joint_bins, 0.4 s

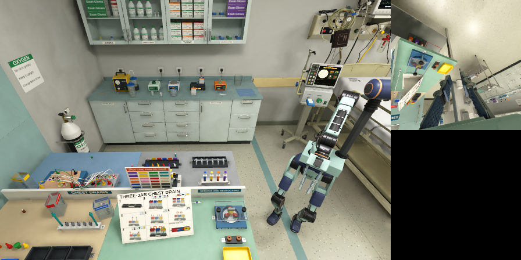R joints -1 4 -1 110 1 26 -1, 605 -4 1206, 64 0 -77, 0 100 0, 28. Torso joints 400. Base. Camera 1468 -44 2056, -62 -52 -59, -64 77 0

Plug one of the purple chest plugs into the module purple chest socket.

128 128 128 128 128 128 128 51 128 211 150 80
